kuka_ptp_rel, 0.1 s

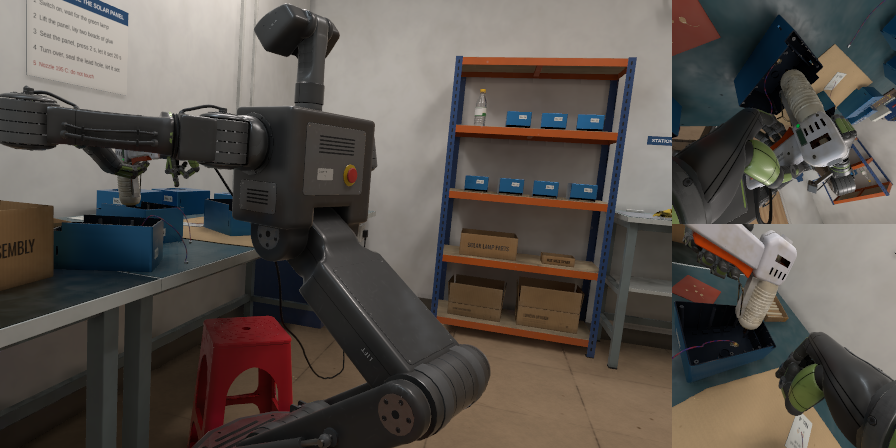R joints 77 29 -61 96 72 -70 12, 535 -21 870, 7 10 -99, 64 76 12, 0, tips 21 44 80, 18 48 124, 6 43 75, -10 40 66, -22 39 60. L joints 92 64 -88 95 151 -66 110, 466 146 949, -2 -98 20, 6 20 98, 45, tips 15 -18 124, 21 -79 125, 4 -77 125, -13 -74 122, -27 -71 109. Torso joints 230. Base. Camera -738 839 965, 61 -78 -12, -78 -62 7

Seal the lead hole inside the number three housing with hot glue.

L: PTP_REL {A1 2.00, A2 -0.64, A3 1.20, A4 -1.05, A5 0.14, A6 -1.69, A7 2.57}
L: GRIP(32.3)
L: SET_thumb({thumb_x -1.2, thumb_y 1.7, thumb_z 0.2})
L: SET_index({index_x -0.3, index_y -1.2, index_z 0.1})
L: SET_middle({middle_x -0.6, middle_y -1.4, middle_z 0.1})
L: SET_ring({ring_x 0.6, ring_y -1.8, ring_z -0.2})
